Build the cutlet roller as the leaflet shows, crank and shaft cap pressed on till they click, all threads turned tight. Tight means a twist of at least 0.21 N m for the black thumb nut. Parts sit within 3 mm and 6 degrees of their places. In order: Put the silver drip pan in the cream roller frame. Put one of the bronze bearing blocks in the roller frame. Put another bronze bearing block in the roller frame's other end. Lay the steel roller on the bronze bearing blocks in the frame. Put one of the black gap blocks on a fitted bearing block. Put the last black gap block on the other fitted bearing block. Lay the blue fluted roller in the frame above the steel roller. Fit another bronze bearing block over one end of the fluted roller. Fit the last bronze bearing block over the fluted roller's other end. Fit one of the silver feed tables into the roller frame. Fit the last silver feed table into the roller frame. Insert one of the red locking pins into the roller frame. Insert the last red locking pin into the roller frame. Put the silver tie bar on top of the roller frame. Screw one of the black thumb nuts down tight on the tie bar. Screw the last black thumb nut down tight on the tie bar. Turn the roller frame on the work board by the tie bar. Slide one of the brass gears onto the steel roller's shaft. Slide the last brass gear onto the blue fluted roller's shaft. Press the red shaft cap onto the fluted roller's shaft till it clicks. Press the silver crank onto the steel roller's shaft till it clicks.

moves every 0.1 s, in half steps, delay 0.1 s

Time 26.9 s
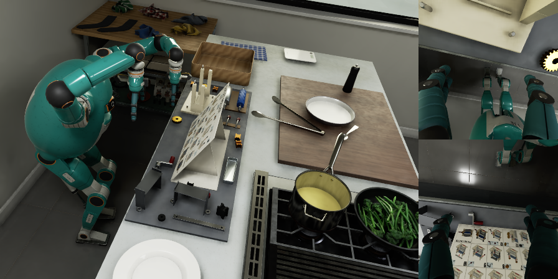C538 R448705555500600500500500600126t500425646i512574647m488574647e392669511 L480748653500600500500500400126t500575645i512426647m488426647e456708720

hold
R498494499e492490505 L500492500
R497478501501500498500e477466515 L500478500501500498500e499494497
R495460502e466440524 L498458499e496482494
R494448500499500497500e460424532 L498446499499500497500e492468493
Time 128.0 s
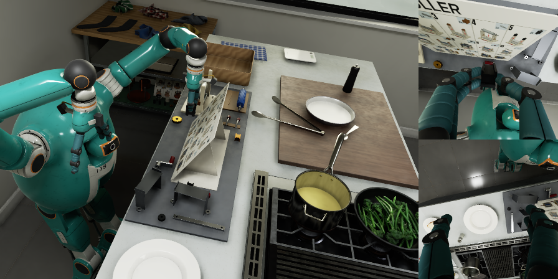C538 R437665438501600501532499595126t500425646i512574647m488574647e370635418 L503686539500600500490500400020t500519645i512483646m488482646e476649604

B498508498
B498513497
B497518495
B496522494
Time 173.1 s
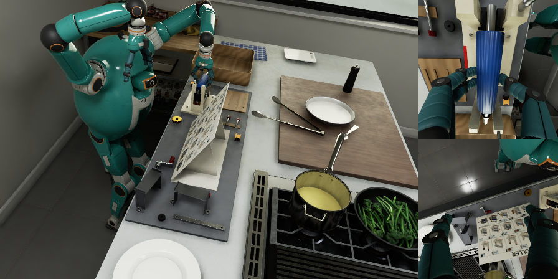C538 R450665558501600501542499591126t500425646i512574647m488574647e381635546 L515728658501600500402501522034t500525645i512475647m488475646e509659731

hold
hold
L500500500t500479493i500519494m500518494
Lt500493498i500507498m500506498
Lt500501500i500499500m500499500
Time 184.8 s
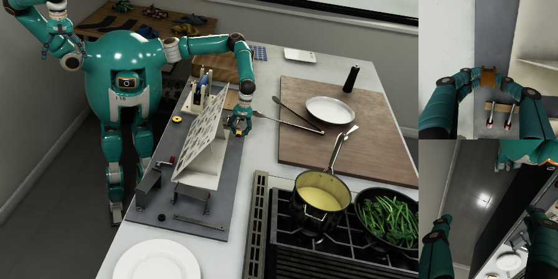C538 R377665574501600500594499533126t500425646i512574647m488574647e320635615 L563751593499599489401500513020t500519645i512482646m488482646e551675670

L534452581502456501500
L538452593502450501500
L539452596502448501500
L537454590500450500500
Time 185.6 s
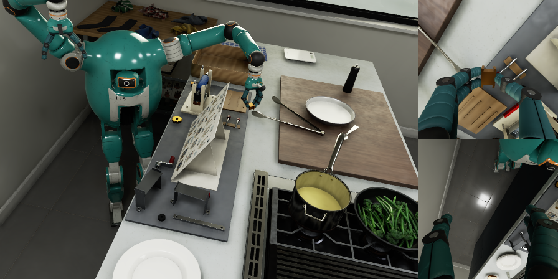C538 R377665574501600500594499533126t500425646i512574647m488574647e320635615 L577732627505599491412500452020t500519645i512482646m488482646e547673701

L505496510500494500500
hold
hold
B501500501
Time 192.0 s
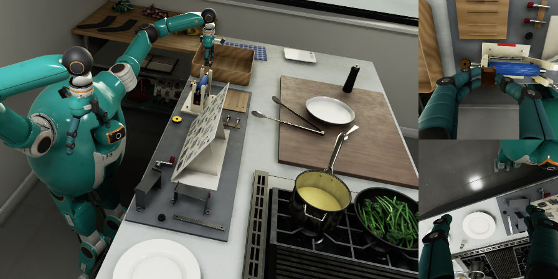C538 R431665455501600501543499590126t500425646i512574647m488574647e362635443 L520707676510599497479500402020t500519645i512482646m488482646e445675670

L498500506
hold
L500500500
hold
hold
L500498500
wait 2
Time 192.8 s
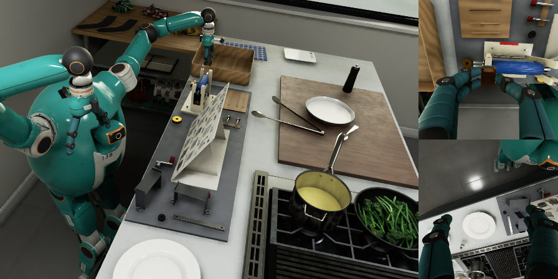C538 R431665455501600501543499590126t500425646i512574647m488574647e362635443 L519707678510599498479500402020t500519645i512482646m488482646e445675670

hold
L498504499
L497510501
L497518503
L497524503
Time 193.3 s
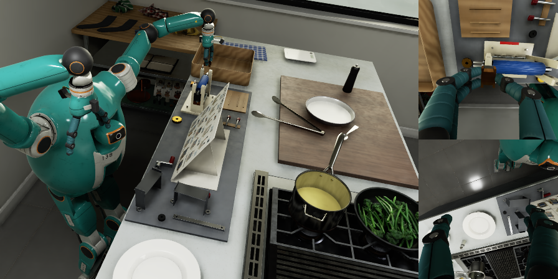C538 R431665455501600501543499590126t500425646i512574647m488574647e362635443 L519708678510599498479500402020t500519645i512482646m488482646e444676670

L497526501
L498524499
L498520499
L500518500
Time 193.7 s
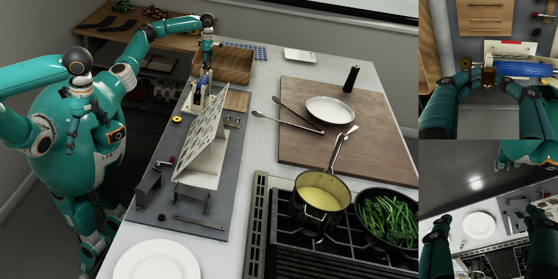C538 R431665455501600501543499590126t500425646i512574647m488574647e362635443 L519714678510599498479500402020t500519645i512482646m488482646e442676671

L500520500
L500524500
L500524500
L500522500e497510503
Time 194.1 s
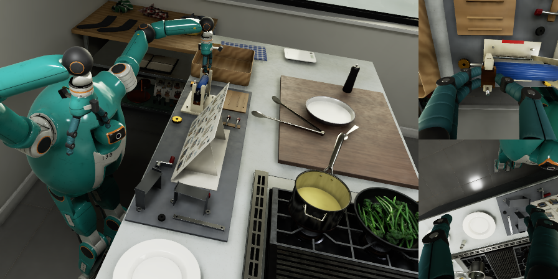C538 R431665455501600501543499590126t500425646i512574647m488574647e362635443 L519719678510599498479500402020t500519645i512482646m488482646e441677671

L498516499
L500508500
hold
hold
hold
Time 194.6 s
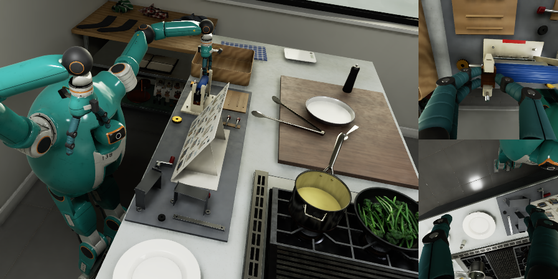C538 R431665454501600501543499590126t500425646i512574647m488574647e362635443 L519722678510599498479500402020t500519645i512482646m488482646e440678672

L500502500t500488495i500510497m500510496
Lt500496499i500503499m500503499
Lt500501500i500499500m500499500
Lt500502500i500498500m500498500
Lt500504500i500497500m500497500
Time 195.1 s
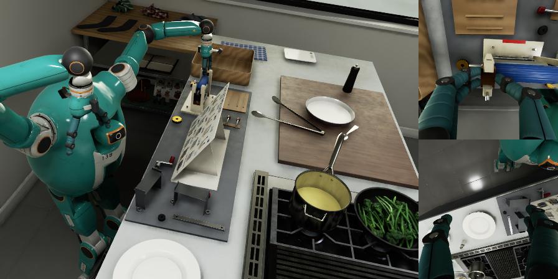C538 R431665454501600501543499590126t500425646i512574647m488574647e362635443 L519722678510599498479500402022t500519645i512480647m488480646e440678672

Lt500505501i500497500m500497500
Lt500507501i500496500m500496500
Lt500507501
Lt500507501
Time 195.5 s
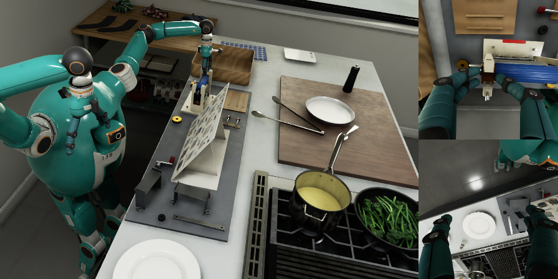C538 R431665454501600501543499590126t500425646i512574647m488574647e362635443 L519722678510599498479500402028t500522645i512477647m488477646e440678672

Lt500506501
L500500500
L500492500
L500480500
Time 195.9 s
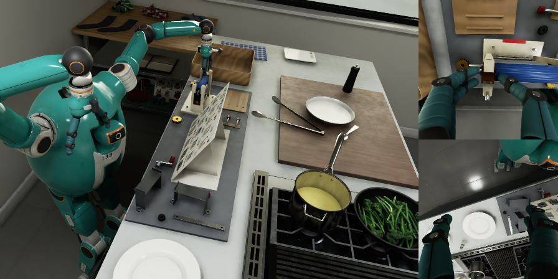C538 R431665455501600501543499590126t500425646i512574647m488574647e362635443 L519721678510599498479500402035t500527645i512475647m488475646e440678672

L503460499t500499500
L501448498t500497500
L500456500
L500470500
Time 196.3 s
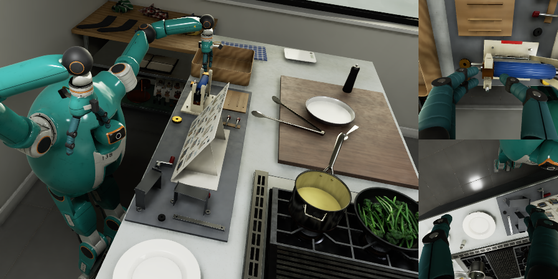C538 R431665455501600501543499590126t500425646i512574647m488574647e362635443 L519714678511599498479500402036t500528646i512475647m488475646e442677671

L500484500
hold
L500500500
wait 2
L494490498500494500500t500501500i500498500m500498500
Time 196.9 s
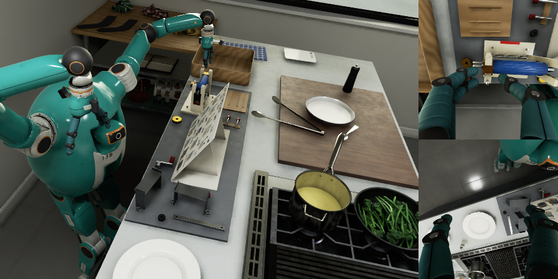C538 R431665455501600501543499590126t500425646i512574647m488574647e362635443 L519710678510599498479500402035t500527646i512475647m488475646e443676671

L487480495499486502500
L467474490497476501500
L448472485497464503500e458488504
L426472481497452503500e432474500
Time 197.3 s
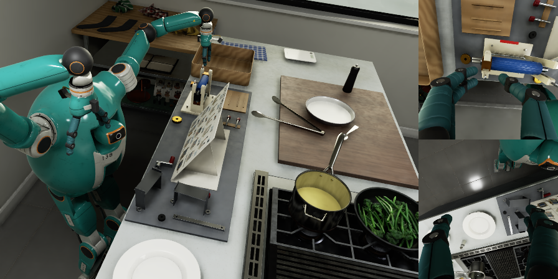C538 R431665454501600501543499590126t500425646i512574647m488574647e362635443 L515706677510599498489499401037t500527646i512473647m488473647e441676671

L412476478496444505500e420472498
L424490491496440505500
L446508514496438505500
L477532545496438505500
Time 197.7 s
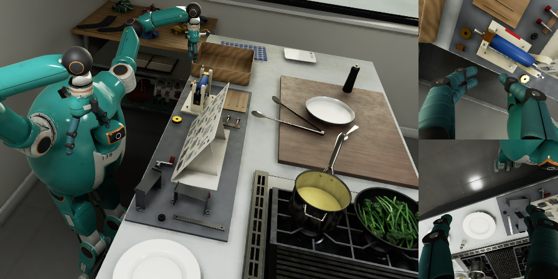C538 R431665454501600501543499590126t500425646i512574647m488574647e361635443 L499701674508600500528497404037t500527646i512473647m488473647e426671671

L502546571496438505500
L518556585497438503500
L526562591499438504500e540506502
L528566587500438504500e550510503
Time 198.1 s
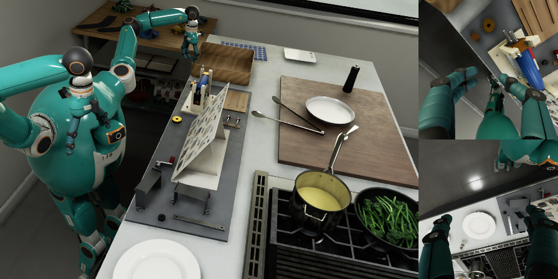C538 R431665455501600501543499590126t500425646i512574647m488574647e362635443 L497710687504600499569496427037t500527646i512473647m488473647e425670671

L527572578501440503500e551510502
L520584561501442503500e540510500
L513594539503448503500e532512501
L508592520504460501500
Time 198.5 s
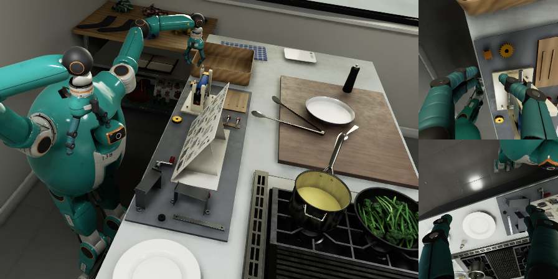C538 R431665455501600501543499590126t500425646i512574647m488574647e362635443 L502726703501600499594499465037t500527646i512473647m488473647e435672671

L504584508502472501500
L499560502500484500500
L500538500
L500520500
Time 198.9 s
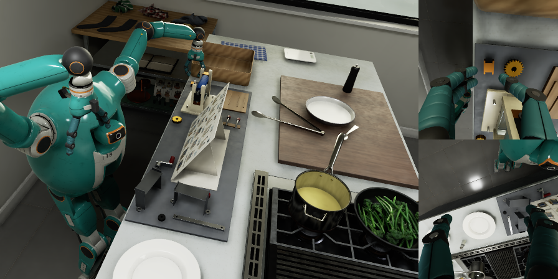C538 R431665455501600501543499590126t500425646i512574647m488574647e362635443 L503744706500600500599500488037t500527646i512473647m488473647e439674671

hold
hold
hold
hold
L500504500
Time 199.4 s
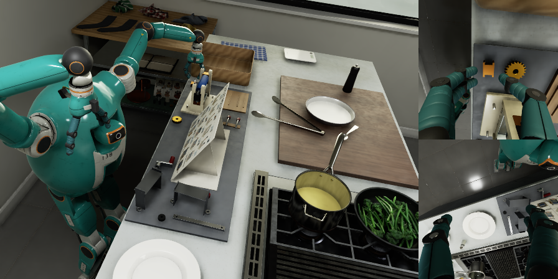C538 R431665455501600501543499590126t500425646i512574647m488574647e362635443 L503746706500600500599500488037t500527646i512473647m488473647e439674671

L500510500
L501516498
L501520498500498500500
L500524500
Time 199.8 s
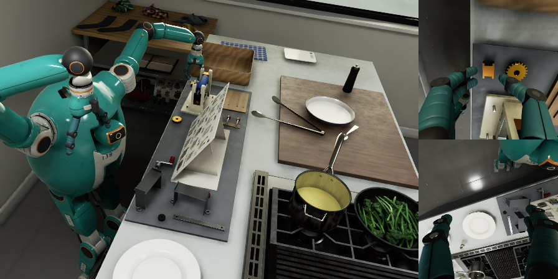C538 R431665455501600501543499590126t500425646i512574647m488574647e362635443 L504749706500600500599500488037t500527646i512473647m488473647e440674671

L500524500
L501524498
L501522498e501510503
L500518500
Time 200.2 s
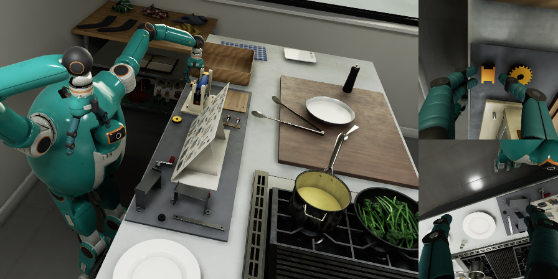C538 R431665455501600501543499590126t500425646i512574647m488574647e362635443 L504754706500600500599500489037t500527646i512473647m488473647e441675671

L500510500499498497500
L500506500
L500502500500500500500
hold
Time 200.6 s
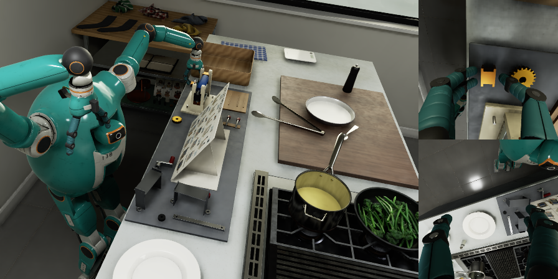C538 R431665455501600501543499590126t500425646i512574647m488574647e362634443 L504756706501600499599499489037t500527646i512473647m488473647e441676671

hold
Lt500494500i500506500m500505500
hold
Lt500494500i500506500m500505500
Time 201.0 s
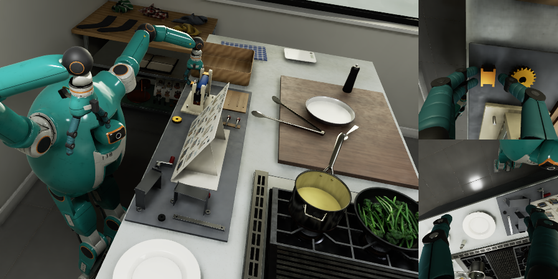C538 R431665455501600501543499590126t500425646i512574647m488574647e362634443 L504756706500600500599500489032t500525646i512476647m488475647e441676671

Lt500494500i500506500m500505500
Lt500494500i500506500m500505500
Lt500499499i500501499m500505500
Lt500497499i500503499m500501500
Lt500491496i500508497m500505498
